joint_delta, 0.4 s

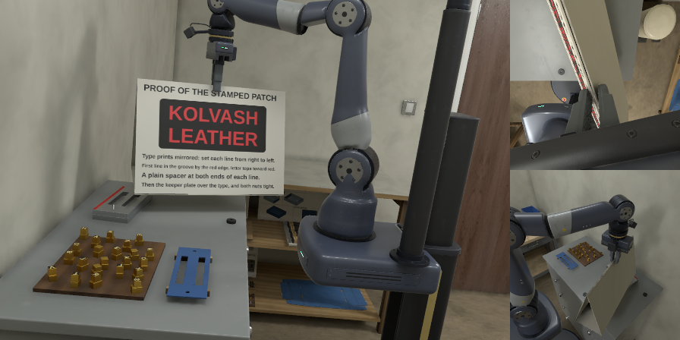R joints 24 15 67 0 97 -41, 446 -164 1293, 1 0 -100, 30 -95 1, 12. Torso joints 587. Base. Camera 370 1120 1379, -4 -97 -23, -99 2 11

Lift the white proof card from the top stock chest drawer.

R530504495499503652488 B500500500
